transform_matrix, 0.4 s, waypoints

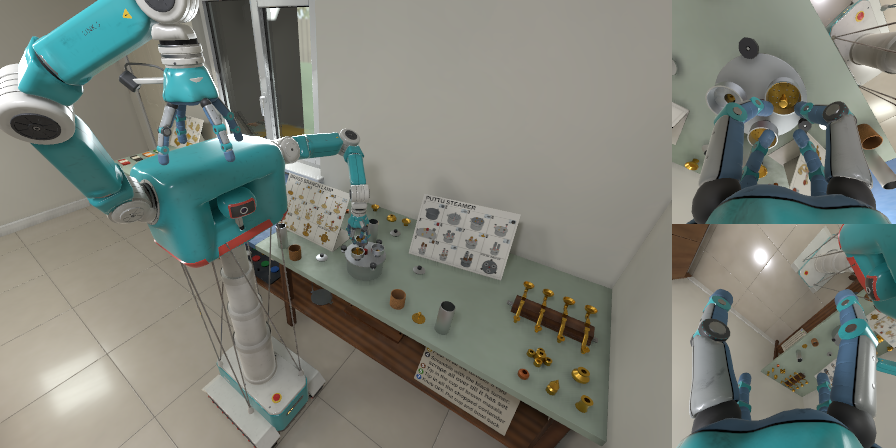R 365 -209 787, 0 0 -100, 0 100 0, 126, tips 0 -73 123, 72 0 123, 0 72 123, -72 0 123. L 297 402 202, 1 0 -100, 6 -100 0, 36, tips 0 24 123, 25 0 123, 0 -25 123, -25 0 123. Base. Camera 873 -485 970, -51 66 -55, 79 61 0
right matrix: -1.000 0.001 -0.002 0.365 0.001 1.000 0.001 -0.209 0.002 0.001 -1.000 0.787; gripper: 0.126; thumb: 0.000 -0.073 0.123; index: 0.072 0.000 0.123; middle: 0.000 0.072 0.123; ring: -0.072 0.000 0.123
left matrix: 0.998 0.063 0.009 0.297 0.063 -0.998 0.001 0.402 0.009 -0.001 -1.000 0.202; gripper: 0.036; thumb: 0.000 0.024 0.123; index: 0.025 0.000 0.123; middle: 0.000 -0.025 0.123; ring: -0.025 0.000 0.123
base: 0.000 0.000 0.000

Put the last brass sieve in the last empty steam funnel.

right matrix: -1.000 0.001 -0.001 0.363 0.001 1.000 0.002 -0.209 0.001 0.002 -1.000 0.787
left matrix: 0.998 0.067 0.008 0.296 0.067 -0.998 0.001 0.402 0.008 -0.001 -1.000 0.202; thumb: 0.000 0.025 0.123
base: 0.012 0.000 0.000
